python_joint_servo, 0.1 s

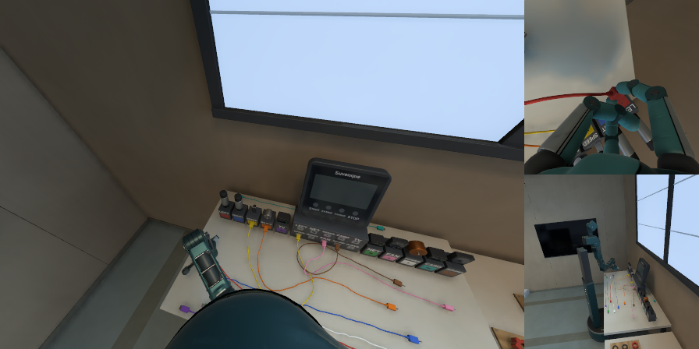R joints -29 9 97 0 -107 20, 474 180 67, 62 9 -78, 77 12 63, 25, tips 0 30 106, 15 9 150, -13 8 150. Torso joints 830. Base. Head -8 45. Camera 110 -12 848, 70 -10 -71, -14 -99 0
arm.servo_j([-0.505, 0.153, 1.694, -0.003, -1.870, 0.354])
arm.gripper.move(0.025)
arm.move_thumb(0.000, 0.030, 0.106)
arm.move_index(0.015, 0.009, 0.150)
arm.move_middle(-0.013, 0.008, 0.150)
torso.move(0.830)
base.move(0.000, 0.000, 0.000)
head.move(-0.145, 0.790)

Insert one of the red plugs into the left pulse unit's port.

arm.servo_j([-0.475, 0.225, 1.578, 0.001, -1.826, 0.493])
arm.gripper.move(0.010)
arm.move_thumb(0.000, 0.029, 0.106)
arm.move_index(-0.006, -0.003, 0.137)
arm.move_middle(0.006, -0.004, 0.136)
